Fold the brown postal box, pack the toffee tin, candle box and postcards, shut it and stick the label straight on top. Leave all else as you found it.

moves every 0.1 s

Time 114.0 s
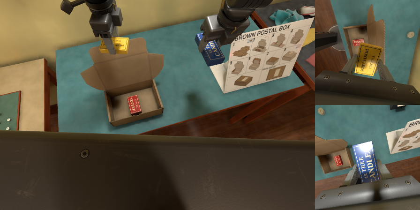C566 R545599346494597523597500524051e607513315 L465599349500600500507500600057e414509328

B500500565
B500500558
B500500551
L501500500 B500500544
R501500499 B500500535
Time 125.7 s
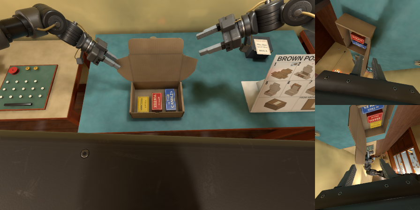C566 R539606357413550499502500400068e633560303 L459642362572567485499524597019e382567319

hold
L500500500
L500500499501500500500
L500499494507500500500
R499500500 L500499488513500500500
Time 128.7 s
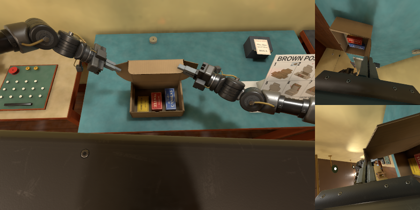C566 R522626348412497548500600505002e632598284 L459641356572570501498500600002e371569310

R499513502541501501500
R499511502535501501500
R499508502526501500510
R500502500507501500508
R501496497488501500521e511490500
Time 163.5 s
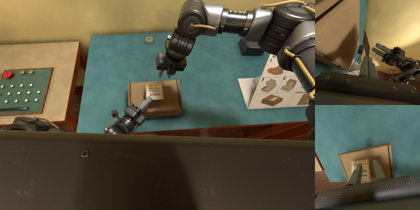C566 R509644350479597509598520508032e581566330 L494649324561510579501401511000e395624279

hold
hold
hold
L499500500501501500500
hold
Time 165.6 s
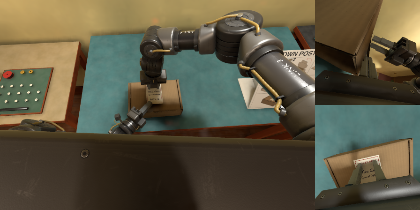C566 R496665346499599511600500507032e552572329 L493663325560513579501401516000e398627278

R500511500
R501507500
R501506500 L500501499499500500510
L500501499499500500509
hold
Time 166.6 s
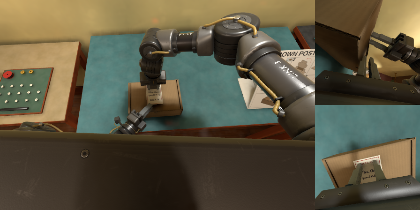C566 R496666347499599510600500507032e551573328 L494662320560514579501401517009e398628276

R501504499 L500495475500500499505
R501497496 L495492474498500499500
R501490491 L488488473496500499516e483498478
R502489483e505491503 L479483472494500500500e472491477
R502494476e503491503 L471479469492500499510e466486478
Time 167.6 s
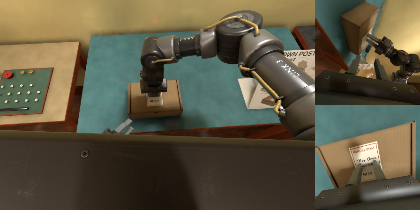C566 R497667337499599510600500507032e552572329 L474647293560529575499407536041e375619256

hold
hold
R500503499
R501496496500500500500
R501489491
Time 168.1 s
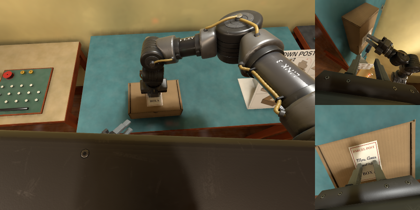C566 R497666336499599510600500507032e552572328 L474647293560528575499407536041e374618254

R501488482e499488503
R502495475e497490502
R502503478e496497500
R501508487
R501510495
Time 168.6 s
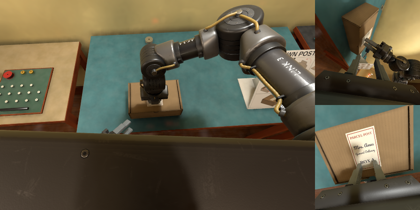C566 R497665327499599511600500507032e552570329 L474647293560528575499407536041e374618254

R501511498
hold
R500503500
hold
R500501500
R500492500
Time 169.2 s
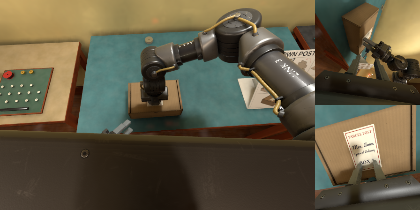C566 R498667327499599511600500507032e552571329 L474647293560528575499407536041e374618254

R503480499500500500504
R513470498500500502500e518476508
R525468495501500504509e531466510
R537468494501500506500e547466509
R544469492500500507506
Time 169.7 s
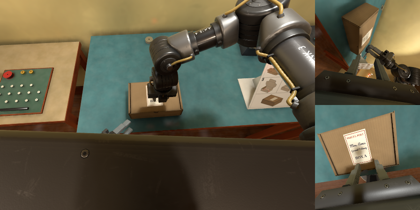C566 R506654325494599512600505508041e563559332 L474647293560528575499407536041e374618254

R547470492500500508500
R546470493500500508503
R539475493500500506500
R530480495500500505500
R517489497
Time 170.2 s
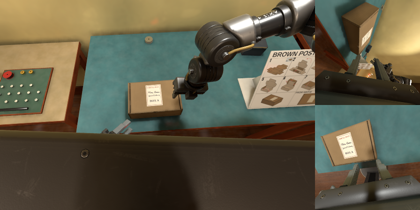C566 R526640322483598512598517508050e592550329 L473646293560528575499407536041e373618254

R506496499500500501500 L499500500
R499500500
hold
R500500500
hold
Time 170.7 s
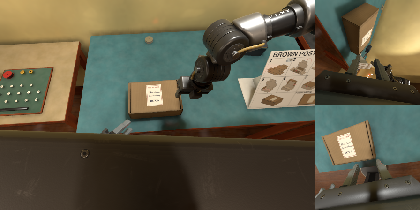C566 R528639322482598512598517508050e596550328 L474646293560528575499407536041e374618254

hold
R501500500 L501500499
R501500500 L501500499
hold
hold
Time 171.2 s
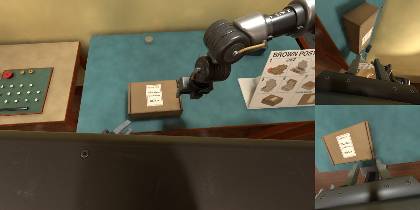C566 R528639322482598512598517508050e596550328 L474646293560528575499407536041e374618254

hold
hold
hold
hold
hold
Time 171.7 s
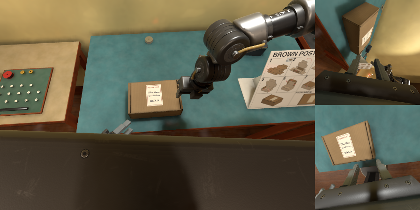C566 R528639322482598512598517508050e596550328 L474646293560528575499407536041e374618254

hold
hold
hold
hold
hold
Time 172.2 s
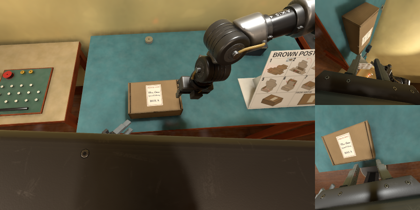C566 R528639322482598512598517508050e596550328 L474646293560528575499407536041e374618254

done
